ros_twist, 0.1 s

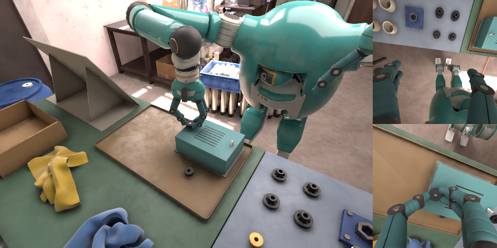R 471 -182 90, -1 0 -100, -32 95 0, 16, tips 0 -17 145, 12 15 146, -12 17 146. L 393 180 241, 0 0 -100, 0 -100 0, 126, tips 0 75 145, 12 -74 147, -12 -74 147. Base. Camera 873 73 477, -64 -43 -64, -52 85 -5

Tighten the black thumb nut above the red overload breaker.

right_twist: {linear: {x: -0.003, y: 0.000, z: 0.000}, angular: {x: -0.04, y: -0.01, z: -2.21}}
right_gripper: {position: 0.002}
right_thumb: {thumb_x: 0.000, thumb_y: 0.000, thumb_z: 0.000}
right_index: {index_x: 0.000, index_y: 0.000, index_z: 0.000}
right_middle: {middle_x: 0.000, middle_y: 0.014, middle_z: 0.001}
left_twist: {linear: {x: 0.000, y: 0.000, z: 0.000}, angular: {x: 0.00, y: 0.00, z: 0.00}}
left_gripper: {position: 0.126}
left_thumb: {thumb_x: 0.000, thumb_y: 0.000, thumb_z: 0.000}
left_index: {index_x: 0.000, index_y: 0.000, index_z: 0.000}
left_middle: {middle_x: 0.000, middle_y: 0.000, middle_z: 0.000}
cmd_vel: {linear: {x: 0.000, y: 0.000}, angular: {z: 0.00}}
